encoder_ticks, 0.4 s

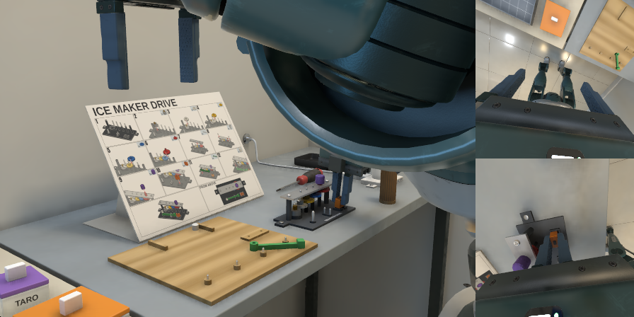R joints 83 89 -112 85 -93 54 -81, 355 -595 884, 10 -8 -99, -98 17 -11, 13. L joints 112 29 -84 112 -65 98 -94, 346 65 1199, 0 0 -100, 0 -100 0, 110. Torso joints 474. Base. Camera -16 507 1226, 50 -84 -21, -86 -51 -1
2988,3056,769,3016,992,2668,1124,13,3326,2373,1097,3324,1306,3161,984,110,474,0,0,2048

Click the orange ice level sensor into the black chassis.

2985,3058,769,3024,987,2665,1132,0,3326,2373,1097,3324,1306,3161,984,110,474,0,0,2048
